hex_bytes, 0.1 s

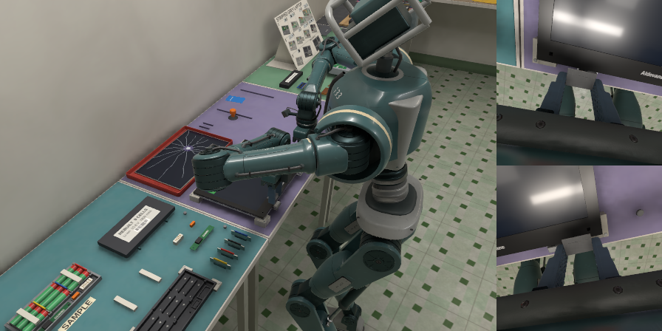R 191 860 1221, 0 100 1, 47 -1 88, 35. L 78 863 991, 0 100 0, 48 0 88, 35. Base. Camera 937, 0 60 80, 100 1 0

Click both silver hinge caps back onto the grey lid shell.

7C977B801800800800FFF7EE83A7FA800800800FF2800800800
